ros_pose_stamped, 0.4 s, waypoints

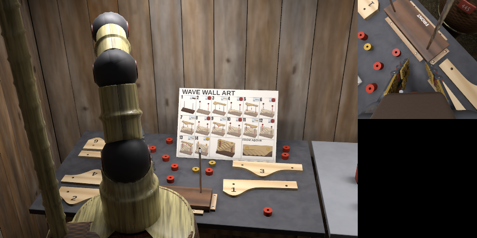R 492 9 70, -32 -29 -90, -68 73 1, 49. Camera -888 -145 1015, 88 1 -47, -2 -100 -4
pose: {position: {x: 0.4920, y: 0.0094, z: 0.0700}, orientation: {x: 0.357, y: -0.908, z: 0.077, w: 0.206}}
gripper: {position: 0.0485}

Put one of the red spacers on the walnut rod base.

pose: {position: {x: 0.5024, y: 0.0084, z: 0.0795}, orientation: {x: 0.558, y: -0.806, z: 0.112, w: 0.165}}
